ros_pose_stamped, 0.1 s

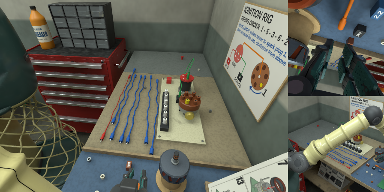R 545 -690 89, 35 65 -67, -88 47 0, 21. Base. Camera 507 -868 520, 27 74 -61, 94 -35 -1
pose: {position: {x: 0.5452, y: -0.6900, z: 0.0895}, orientation: {x: -0.469, y: 0.785, z: 0.209, w: 0.346}}
gripper: {position: 0.0211}
base: {forward: 0.0000, left: 0.0000, turn_left: 0.000}

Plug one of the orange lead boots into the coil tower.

pose: {position: {x: 0.5459, y: -0.6912, z: 0.0819}, orientation: {x: -0.469, y: 0.785, z: 0.209, w: 0.346}}
